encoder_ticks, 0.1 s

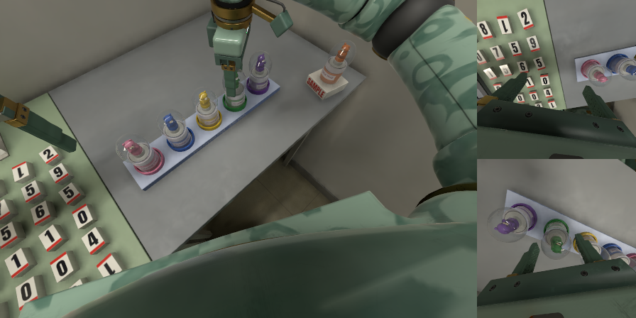R joints 96 27 -70 102 136 -136 -119, 516 -104 896, -1 0 -100, -89 46 1, 71. L joints 104 63 -63 134 160 -139 127, 389 254 963, 1 0 -100, 1 -100 0, 110. Torso joints 187. Base. Camera 194 -17 1194, 38 -11 -92, -29 -96 0
3144,2358,1248,3208,3592,506,693,71,3232,2761,1330,3570,3869,471,3493,110,187,0,0,2048

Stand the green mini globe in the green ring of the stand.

3202,2357,1235,3197,3646,497,704,71,3231,2761,1330,3570,3868,471,3493,110,187,0,0,2048
